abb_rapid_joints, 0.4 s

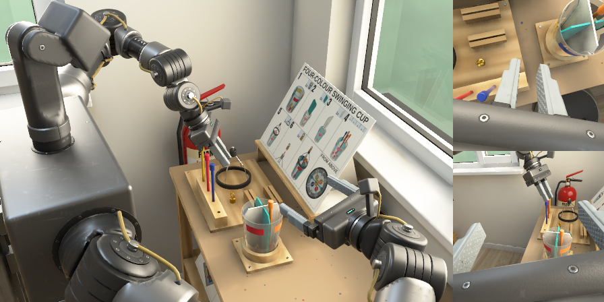R joints 56 51 -43 110 -43 42 -120, 474 -138 367, -14 99 -7, 98 15 14, 110. L joints 111 57 -113 134 -55 -16 -51, 486 267 219, 43 -28 -86, -54 -84 0, 20. Torso joints 826. Base. Camera 0 -780 947, 36 77 -52, 90 -43 -2
T_ROB_R: MoveAbsJ [56.2,51.0,-42.9,109.6,-43.1,42.5,-119.6], vmax, fine, tool0;
T_ROB_R: g_MoveTo 110.0;
T_ROB_L: MoveAbsJ [111.4,57.2,-113.0,133.6,-55.4,-15.6,-50.6], vmax, fine, tool0;
T_ROB_L: g_MoveTo 20.5;
Set_torso [826.3];
Set_base [0.0,0.0,0.0];

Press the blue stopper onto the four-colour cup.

T_ROB_R: MoveAbsJ [56.3,51.0,-43.0,109.2,-43.2,42.7,-119.7], vmax, fine, tool0;
T_ROB_L: MoveAbsJ [110.6,71.8,-114.4,130.4,-53.1,-8.9,-71.8], vmax, fine, tool0;
Set_torso [825.2];
Set_base [-0.1,0.0,0.0];
